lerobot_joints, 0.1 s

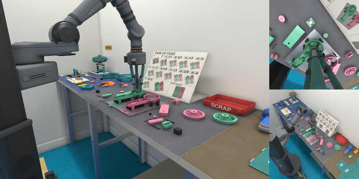R joints 47 -14 41 110 -10 35 -99, 466 -312 66, -1 0 -100, 85 -53 -1, 21. Torso joints 776. Base. Camera -408 -688 319, 88 40 -26, 40 -91 -3
{"j1.pos": 47.2, "j2.pos": -14.3, "j3.pos": 41.0, "j4.pos": 109.5, "j5.pos": -9.9, "j6.pos": 34.6, "j7.pos": -98.6, "grip.pos": 17, "t1.pos": 776.3, "forward.pos": 0.0, "left.pos": 0.0, "turn_left.pos": 0.0}

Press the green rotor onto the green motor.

{"j1.pos": 47.2, "j2.pos": -14.3, "j3.pos": 42.2, "j4.pos": 109.7, "j5.pos": -9.5, "j6.pos": 32.9, "j7.pos": -98.1, "grip.pos": 7, "t1.pos": 776.4, "forward.pos": 0.0, "left.pos": 0.0, "turn_left.pos": 0.0}
